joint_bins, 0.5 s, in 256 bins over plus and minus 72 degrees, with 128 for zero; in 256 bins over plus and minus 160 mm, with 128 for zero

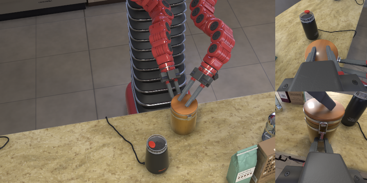R joints 0 -1 -25 29 -23 -18 -34, 640 -55 82, 83 12 -55, 14 -99 0, 18. L joints 30 11 -28 18 1 -30 -63, 707 -47 166, 43 -68 -59, -85 -53 0, 30. Torso joints 852. Camera 1668 -337 1399, -65 7 -76, 16 99 -5

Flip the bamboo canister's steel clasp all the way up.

117 126 127 133 128 125 125 0 128 128 128 128 128 128 128 97 128
